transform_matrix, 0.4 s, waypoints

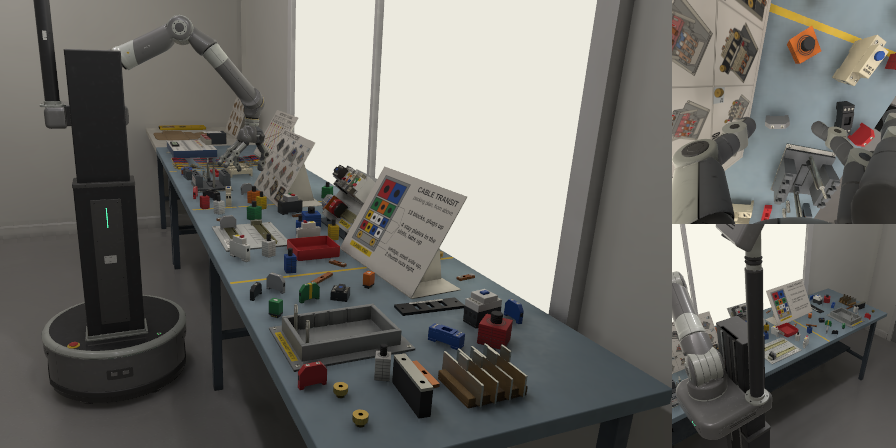R -108 -584 133, -2 6 -100, -22 97 7, 76, tips 0 -51 176, 30 124 157, 0 49 178, -30 124 157. Base. Camera -2469 -32 608, 89 -36 -29, -37 -93 3
matrix: -0.975 -0.221 -0.017 -0.108 -0.222 0.973 0.063 -0.584 0.003 0.065 -0.998 0.133; gripper: 0.076; thumb: 0.000 -0.051 0.176; index: 0.030 0.124 0.157; middle: 0.000 0.049 0.178; ring: -0.030 0.124 0.157
base: 0.000 0.000 0.000

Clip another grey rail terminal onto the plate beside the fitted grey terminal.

matrix: -0.975 -0.221 -0.016 -0.109 -0.221 0.973 0.063 -0.584 0.001 0.065 -0.998 0.133; gripper: 0.077
base: 0.015 0.000 0.000
